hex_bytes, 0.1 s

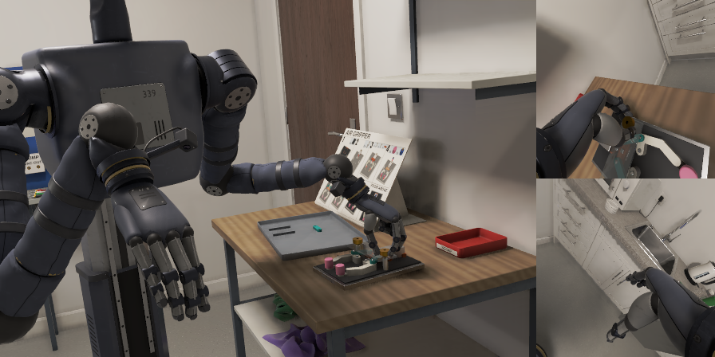R -138 262 633, 0 100 0, 60 0 -80, 96, tips 15 -12 123, 21 106 124, 4 106 125, -13 107 122, -28 104 102. L 236 456 1239, 0 100 -1, -95 0 32, 17, tips 17 -30 124, 24 -61 125, 7 -63 125, -10 -42 56, -22 -42 51. Base. Camera 524, -2 20 98, 100 9 0

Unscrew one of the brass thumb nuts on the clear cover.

8008008008008008000008008008008008008008008008008008008008008008008108047FD7F07F9569FA87EF8058028008008008008008007F47F57F7800800800800800800
